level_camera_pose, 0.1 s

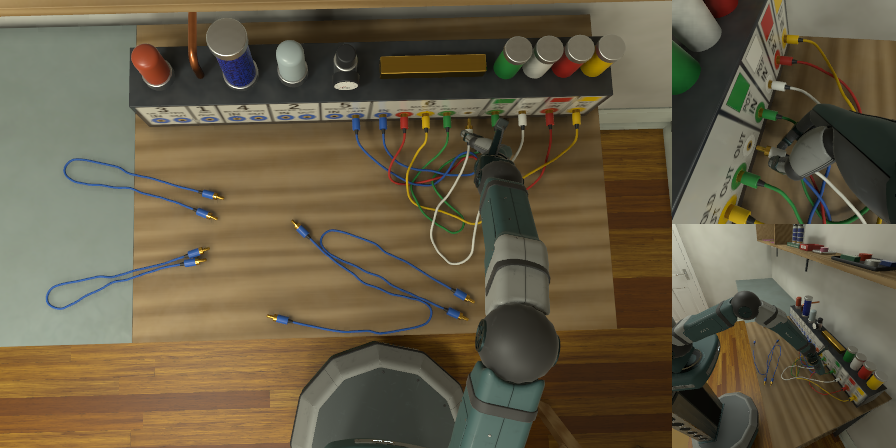R 284 1228 341, -47 64 61, 79 61 -2, 4, tips 16 34 124, 16 60 125, 7 45 63. Base. Camera 1276, 1 99 13, 100 -1 0
R571807335453564561579561498004t500500500i500500500m500500500 B500500500

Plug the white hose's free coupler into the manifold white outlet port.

R571808337453564561579561498000t500508498i501492498
